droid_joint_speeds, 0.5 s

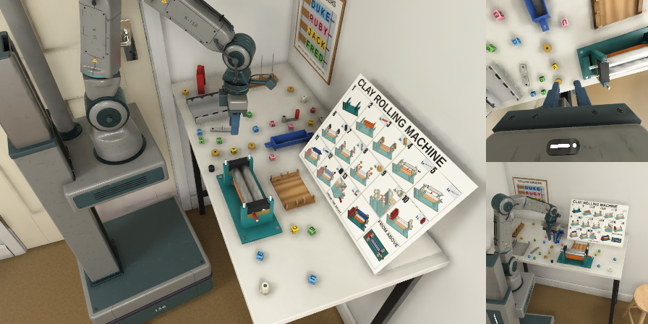R joints 6 8 -32 119 1 59 -18, 358 -226 139, -8 0 -100, -35 -94 3, 30. Torso joints 429. Camera 24 -932 796, 32 62 -72, 89 -46 0

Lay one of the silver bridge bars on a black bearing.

[-0.37, -0.16, 0.29, 0.34, -0.01, -0.30, 0.89, 0.73, 0.000]
